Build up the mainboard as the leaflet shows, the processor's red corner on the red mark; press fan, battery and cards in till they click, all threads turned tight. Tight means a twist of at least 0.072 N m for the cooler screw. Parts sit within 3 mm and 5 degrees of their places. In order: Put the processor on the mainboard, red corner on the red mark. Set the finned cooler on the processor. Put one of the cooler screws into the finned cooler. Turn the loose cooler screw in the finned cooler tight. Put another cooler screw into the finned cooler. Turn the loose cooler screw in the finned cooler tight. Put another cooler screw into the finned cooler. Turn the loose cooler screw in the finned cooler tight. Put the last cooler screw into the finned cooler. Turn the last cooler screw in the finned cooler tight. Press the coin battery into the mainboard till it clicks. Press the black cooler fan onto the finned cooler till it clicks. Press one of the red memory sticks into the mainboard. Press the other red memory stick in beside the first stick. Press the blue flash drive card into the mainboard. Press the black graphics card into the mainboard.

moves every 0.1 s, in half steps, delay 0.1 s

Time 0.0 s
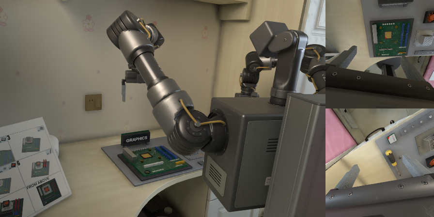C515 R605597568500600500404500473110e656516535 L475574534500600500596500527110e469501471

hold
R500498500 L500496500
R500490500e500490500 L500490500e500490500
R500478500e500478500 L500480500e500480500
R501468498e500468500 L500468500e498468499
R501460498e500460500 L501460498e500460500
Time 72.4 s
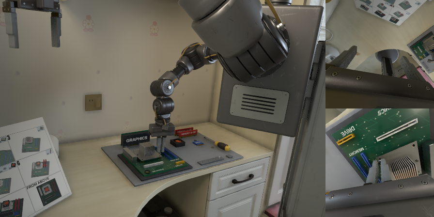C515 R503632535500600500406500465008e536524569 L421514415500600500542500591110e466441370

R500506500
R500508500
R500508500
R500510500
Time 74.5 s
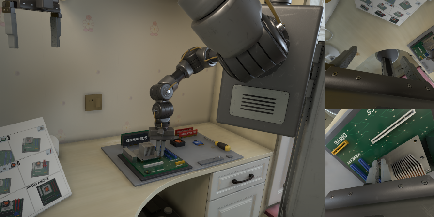C515 R503637535501600500400501504008e538530568 L421514415500600500542500591110e466441370

R500500500500628500500
R500500500500628500500
R500500500500628500500
R498500499500628500500
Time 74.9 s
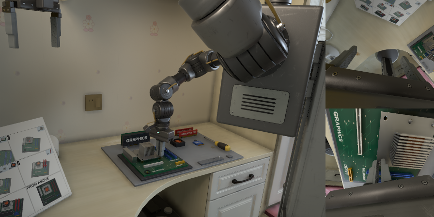C515 R503637535501600499430501571008e541534569 L421514415500600500542500591110e466441370

R498500499500628500500e514518501
R498500499500628500500
R500500500500626500500
R500500500500628500500
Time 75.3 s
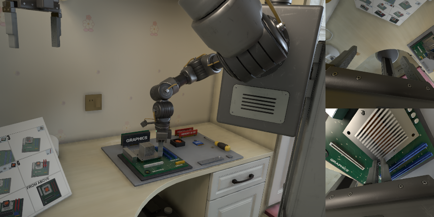C515 R503637535500600499508501600008e544538569 L422514415500600500542500591110e466441370

R500500500500626500500
R499500502500626500500
R499500502500626500500
R499500502501626498500e506516495
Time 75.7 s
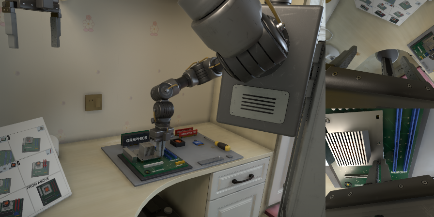C515 R503637534499600499581501558008e548543569 L421514415500600500542500591110e466441370

R499500502501628498500e500504497
R499500502500626500500e498500499
R499500502500628500500e497498500
R499500502500628500500e497498500
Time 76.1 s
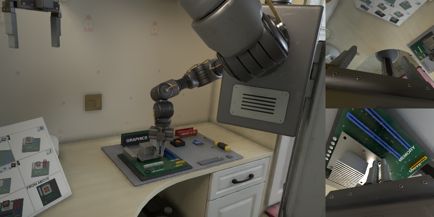C515 R503637534499600499597501477008e549545568 L421514415500600500542500591110e466441370

R499500502500628500500
R500502500500628500500e496498499
R500502500500628500500
R500502500501628498500e493492500
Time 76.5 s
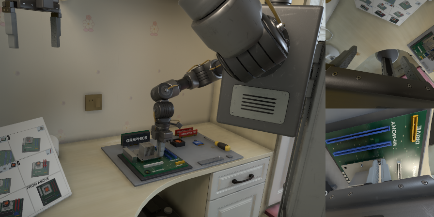C515 R503637534499600500536500407008e549545568 L422514415500600500542500591110e466442370

R500502500501626498500
R500502500500626500500e500506497
R500502500500628500500
R500502500500620500500
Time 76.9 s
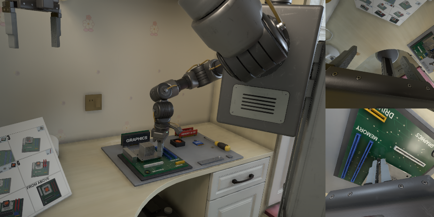C515 R503637535500600501463501407008e548546568 L422514415500600500542500591110e466441370

R500502500500578500500
R500502500500536500500
hold
hold
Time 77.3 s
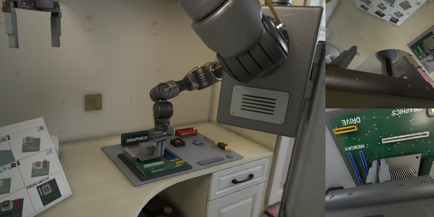C515 R503637535500600501418500442008e550548567 L422514415500600500542500591110e466442370

hold
R500502500500498500506
hold
hold
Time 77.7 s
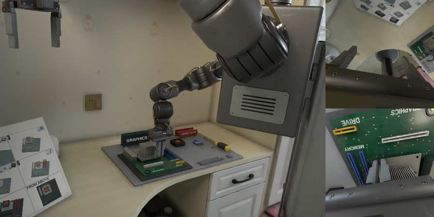C515 R503637535500600500418501442008e549548567 L422514415500600500542500591110e466442370

hold
R500498500500472500500
R500498500499426502500
R500498500499388502500e492478507
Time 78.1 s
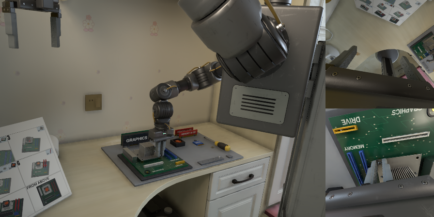C515 R503637535500600501422501438014e549548567 L421514415500600500542500591110e466442370

R500500500500370500500
R500500500500366500500
R501500498500366500500
R501500498500366500500e488476506
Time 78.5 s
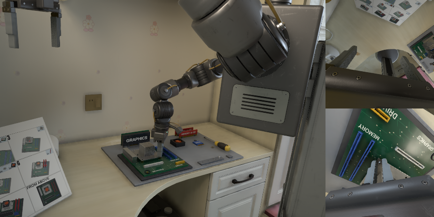C515 R503637535500600500502500400014e547544568 L421514415500600500542500591110e466441370

R500500500500366500500
R500500500500368500500
R500498500500368500500
R500498500499368502500e485474504
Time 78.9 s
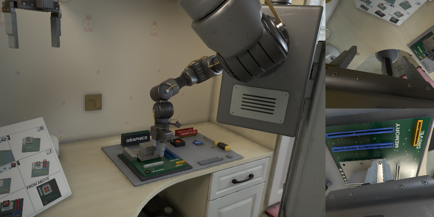C515 R503637535500600500573500431014e545540569 L421514415500600500542500591110e466441370

R500500500500366500500
R500500500500368500500
R500500500500368500500
R500500500499366502500e483472500
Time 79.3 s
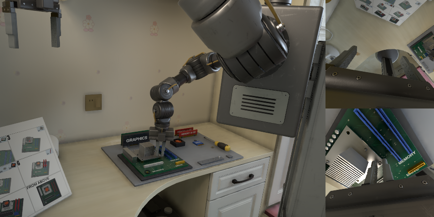C515 R503637535500600500599500513014e542535569 L421514415500600500542500591110e466442370

R500498500499368502500
R501498498500366500500
R501500498500368500500
R500500500500366500500e478472493
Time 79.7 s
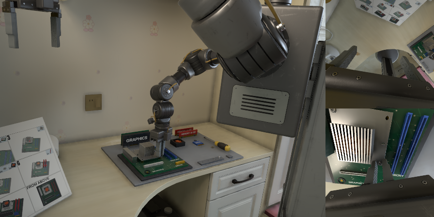C515 R503637534500600499552501586014e539530569 L421514415500600500542500591110e466442370

R500500500499368502500
R500498500499368502500
R500500500500368500500e491488496
R500500500500394500493
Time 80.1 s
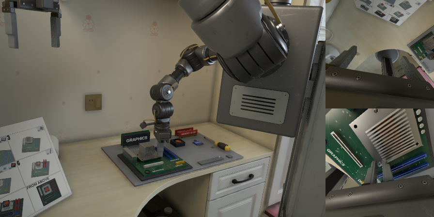C515 R503637535500600499455501589014e534525567 L421514415500600500542500591110e466441370

R500500500500442500500
hold
hold
R500500500500528500500
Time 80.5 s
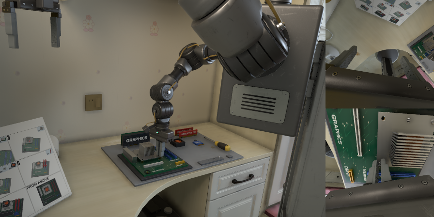C515 R503637534501600500425501566008e534525567 L421514415500600500542500591110e465441370

R500500500500576500497
R500500500500614500500
R500500500500630500500
R500500500500634500500e521522508
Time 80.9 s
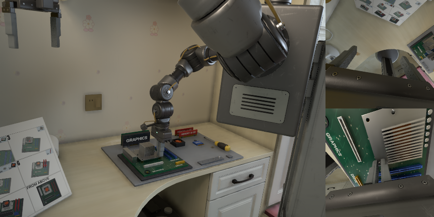C515 R503637534501600499459501591008e536527568 L421514415500600500542500591110e466441370

R500500500500634500500
R500500500500632500500
R500498500500632500500
R500498500500632500500
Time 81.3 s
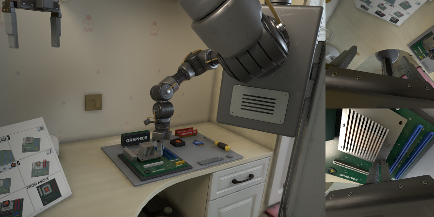C515 R503637535500600499546501589008e540532569 L421514415500600500542500591110e466441370

R500498500500632500500
R500498500500630500500e513520500
R500498500500630500500
R500498500500634500500
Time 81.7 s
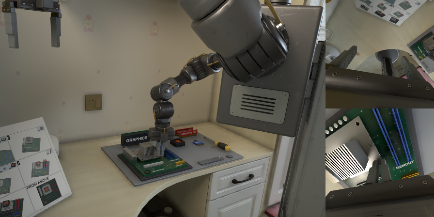C515 R503637535499600499598501520008e544537569 L421514415500600500542500591110e466441370

R500498500500634500500
R500498500500632500500e508516496
R500498500500632500500
R500498500500632500500
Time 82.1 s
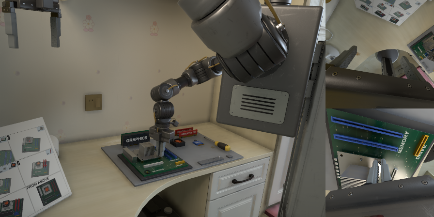C515 R503637535499600500569501428008e547542569 L421514415500600500542500591110e466441370

R500498500500632500500
R500498500500634500500e502508497
R500498500500634500500
R500498500500634500500e501506498
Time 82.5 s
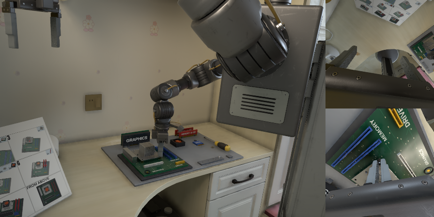C515 R503637535500600501499501400008e548545568 L421514415500600500542500591110e466441370

R500498500500634500500
R500498500500606500500
R499498502500556500500
R499498502500518500500
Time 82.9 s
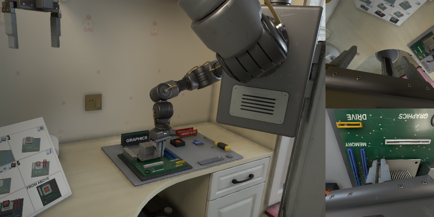C515 R503637534500600500421500439008e549548567 L421514415500600500542500591110e466442370

hold
hold
R499498502500498500506
hold
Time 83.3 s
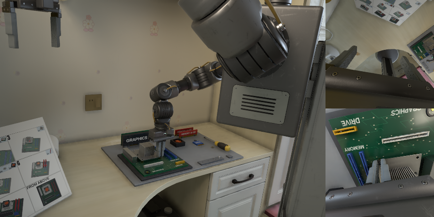C515 R503637534501600500418501442008e549548567 L421514415500600500542500591110e466441370

hold
hold
R501500498500492500500
R501500498500450500500
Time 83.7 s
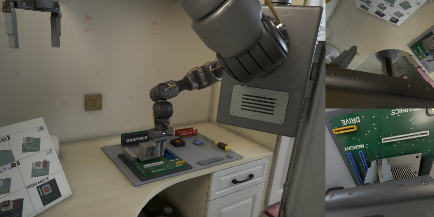C515 R503637535500600500419500442014e549548567 L421514415500600500542500591110e466442370

R501500498500404500500
R500500500500374500500e490476507
R500500500499368502500
R500500500499366502500
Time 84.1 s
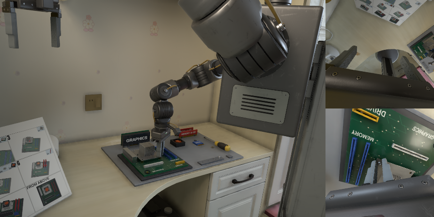C515 R503637535500600500469500405014e548546568 L421514415500600500542500591110e466441370

R501500498500368500500
R500500500502366501500e485474504
R500500500500368500500
R500500500500368500500
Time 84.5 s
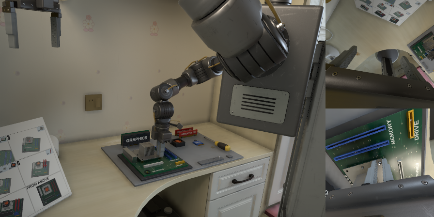C515 R503637535499600500555501417014e546541569 L422514415500600500542500591110e466441370

R500500500500366500500
R500500500500368500500e483474502
R500498500500368500500
R501498498500368500500
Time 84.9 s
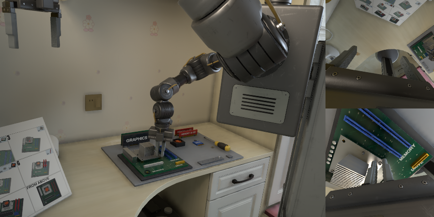C515 R503637535500600500600500503014e542535569 L422514415500600500542500591110e466442370

R501500498500368500500
R500500500499368502500e480470497
R500500500499368502500
R500498500500368500500
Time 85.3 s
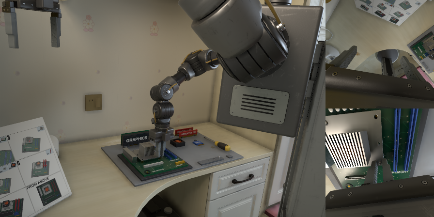C515 R503637535500600499560501580014e539530569 L421514415500600500542500591110e466441370

R500500500500368500500
R500500500500366500500
R502500501500368500500
R500498500499368502500e491490496
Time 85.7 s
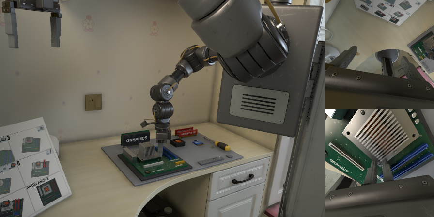C515 R503637534500600499486501599014e536527567 L421514415500600500542500591110e466441370

R500500500499376502493e502502501
R500500500500418500500
Re504508501
R500500500500492500500
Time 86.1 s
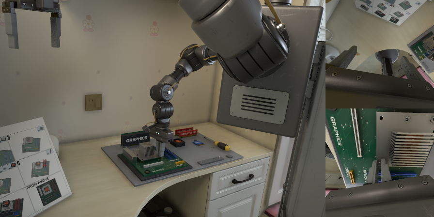C515 R503637534500600500426501567008e535526567 L422514415500600500542500591110e466442370

R500500500500508500500
R500500500500550500497
R500500500500598500500
R500500500500626500500
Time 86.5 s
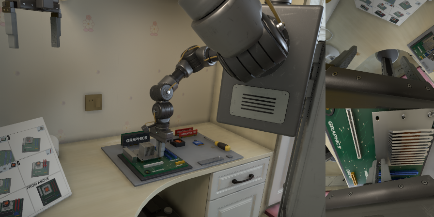C515 R503637534501600499440501580008e536527567 L421514415500600500542500591110e466441370

R500500500500632500500e520520507
R500500500500632500500
R500500500500632500500
R500500500500632500500
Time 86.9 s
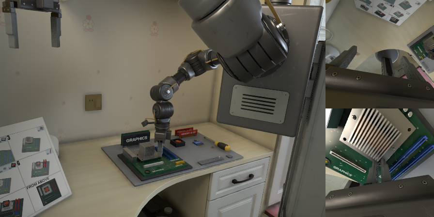C515 R503637535500600499525501597008e540532569 L421514415500600500542500591110e466441370

R500500500500632500500
R500498500500634500500
R500498500500634500500e513520500
R500498500500634500500
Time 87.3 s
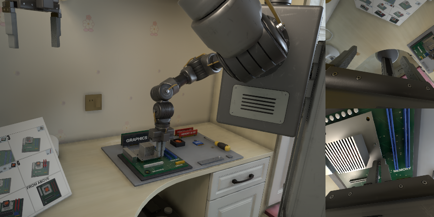C515 R503637535499600499591501541008e544537569 L421514415500600500542500591110e466441370

R500498500500632500500
R500498500500632500500
R500498500500634500500
R500498500500634500500
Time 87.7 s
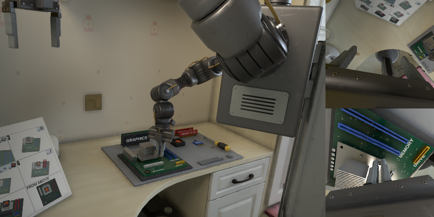C515 R503637535499600500589501455008e547542569 L421514415500600500542500591110e466442370

R500498500500632500500e508516496
R500498500500632500500e502506497
R500498500500634500500e498500499
R500498500500634500500
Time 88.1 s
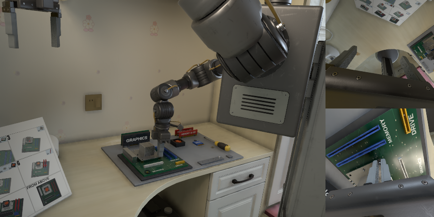C515 R503637535499600500521501402008e548545568 L421514415500600500542500591110e466441370

R500498500500634500500e497498500
R500498500500632500500
R500498500500626500500
R499498502500582500500e504508498
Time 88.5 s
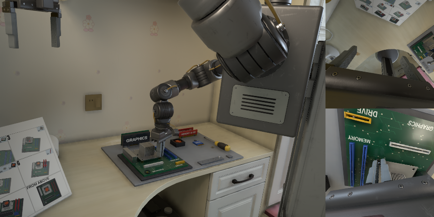C515 R503637534500600500436500423008e548546568 L421514415500600500542500591110e466441370

R499498502500536500500
hold
hold
hold
R499498502500500500506
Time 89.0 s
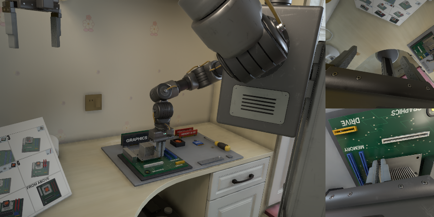C515 R503637534500600500418500442008e549547567 L421514415500600500542500591110e466442370

hold
hold
hold
R501500498500472500500
